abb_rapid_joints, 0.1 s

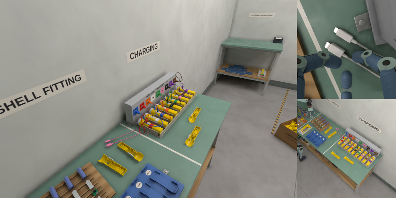R joints 2 51 72 -10 58 -37, 559 -53 27, -16 -14 -98, 74 64 -21, 20, tips 0 -17 132, 16 10 146, -15 9 132. Torso joints 268. Base. Camera 78 -241 679, 51 -68 -53, -81 -58 -4
MoveAbsJ [1.5,51.0,72.0,-9.6,58.0,-36.5], vmax, fine, tool0;
g_MoveTo 19.7;
Set_thumb [0.0,-17.2,132.4];
Set_index [16.5,9.5,146.1];
Set_middle [-14.9,9.0,132.5];
Set_torso [268.1];
Set_base [0.0,0.0,0.0];

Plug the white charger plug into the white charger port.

MoveAbsJ [2.0,52.5,70.7,-9.5,57.4,-37.0], vmax, fine, tool0;
g_MoveTo 20.0;
Set_thumb [0.0,-16.7,132.5];
Set_index [16.6,9.4,146.7];
Set_middle [-15.2,9.1,132.2];
